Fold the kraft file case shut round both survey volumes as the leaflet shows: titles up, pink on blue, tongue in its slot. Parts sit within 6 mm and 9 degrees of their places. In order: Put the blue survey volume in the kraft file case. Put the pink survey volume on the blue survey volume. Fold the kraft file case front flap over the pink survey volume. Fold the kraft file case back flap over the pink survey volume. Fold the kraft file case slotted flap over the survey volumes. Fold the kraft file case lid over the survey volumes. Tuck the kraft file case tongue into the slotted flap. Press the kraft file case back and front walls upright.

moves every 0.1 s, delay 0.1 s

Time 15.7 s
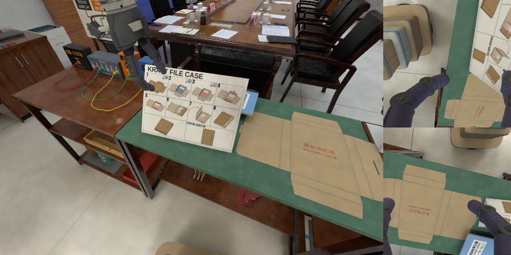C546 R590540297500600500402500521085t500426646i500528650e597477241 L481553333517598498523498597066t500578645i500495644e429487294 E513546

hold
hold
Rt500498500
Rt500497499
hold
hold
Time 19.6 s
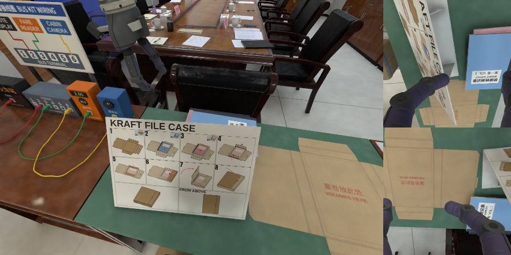C546 R590540296500600500402500521065t500422645i500505644e597477241 L481553333517598498523498597066t500578645i500495644e428487293 E513546

R498514516502483501500e501504508 L503510518
R497520523503476502500e506508514 L505515526
R497525528504470502500e509513521 L506518532
R497527530504468502500e509516524 L507521533500500500500
R497527530505467502500e508519527 L507523531
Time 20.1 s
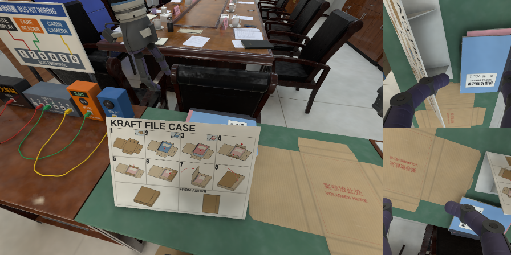C546 R589548305498600502401498490065t500422645i500505644e599480246 L483559343517598498523498597066t500578645i500495644e436491298 E513546

R496526530505467502500e507522528 L506527527
R496527530505468502500e505524530 L505531523
R496527530505468502500e502525531 L504534517
R496528531505468502500e498526530 L503537512
R496531531505468502500e494529532 L503539508
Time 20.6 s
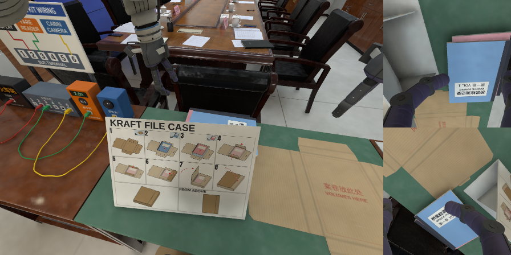C546 R587562321492599506422497437065t500422645i500505644e601490260 L486574357517598497523499597066t500578645i500495644e447502306 E513546

R495534531504468502500e491533533 L502539505
R493542531504469502500e488539535 L503539504
R491550529504473502500e487545534 L503539505
R489557524504480501500e488548530 L503540505
R487559518503487500500 L503539505
